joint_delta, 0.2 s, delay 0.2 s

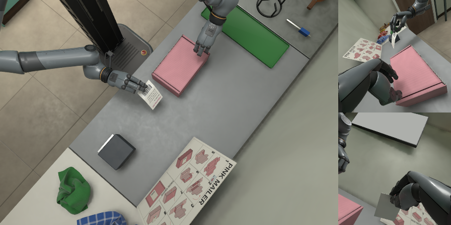R joints 11 72 -56 124 108 51 -46, 533 -199 176, 81 30 -50, 52 1 85, 0, tips 16 43 122, 24 54 125, 6 57 123, -14 42 56. L joints 67 56 -79 91 108 -42 -42, 602 107 146, 1 0 -100, -23 97 -1, 31, tips 17 -23 123, 26 -70 124, 6 -71 125, -13 -40 67. Torso joints 805. Base. Camera 755 -300 1011, -8 11 -99, 77 64 1

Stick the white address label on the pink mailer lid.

R557364470493577514333500t502510496i499491496m500496498r500500500 L500500500499501500499501t500500500i500500500m500499500r500500500 B500500500
